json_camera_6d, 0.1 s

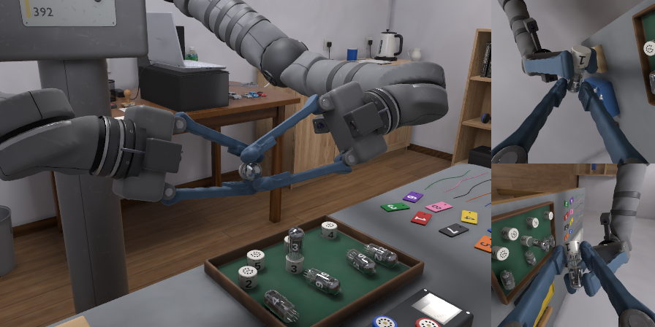R 2 9 540, 82 15 56, 16 -99 3, 24. L 18 5 498, -86 40 -33, 42 91 2, 20. Camera 346, 1 -94 -34
{"right": {"position": [0.002, 0.009, 0.540], "rotation": [-0.556, -0.061, 0.829, 0.155, -0.987, 0.031], "gripper": 0.024}, "left": {"position": [0.018, 0.005, 0.498], "rotation": [-0.308, 0.123, 0.943, 0.416, 0.909, 0.018], "gripper": 0.020}}

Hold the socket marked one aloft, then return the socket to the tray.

{"right": {"position": [0.002, 0.009, 0.540], "rotation": [-0.556, -0.061, 0.829, 0.155, -0.987, 0.031], "gripper": 0.000}, "left": {"position": [0.018, 0.007, 0.503], "rotation": [-0.307, 0.122, 0.944, 0.415, 0.910, 0.017], "gripper": 0.000}}
